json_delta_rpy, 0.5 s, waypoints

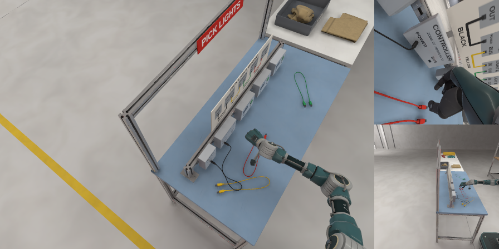R 545 -570 954, 3 -50 -86, 98 -17 13, 15, tips 15 26 124, 15 68 125, 6 43 74, -10 41 66, -21 39 60. Base. Camera 406 111 2252, 35 -37 -86, -82 -56 -9

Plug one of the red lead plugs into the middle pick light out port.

{"arm": {"position": {"x": -13.6, "y": -69.2, "z": -5.4}, "rotation": {"roll": -21.5, "pitch": 10.2, "yaw": 16.7}, "thumb": {"thumb_x": -0.1, "thumb_y": -0.1, "thumb_z": 0.0}, "index": {"index_x": -0.9, "index_y": 0.0, "index_z": -0.7}, "middle": {"middle_x": -0.1, "middle_y": 0.0, "middle_z": 0.3}, "ring": {"ring_x": 0.0, "ring_y": 0.0, "ring_z": 0.1}, "little": {"little_x": 0.2, "little_y": 0.0, "little_z": 0.1}}, "base": {"forward": 0.2, "left": 0.0, "turn_left": 0.0}}
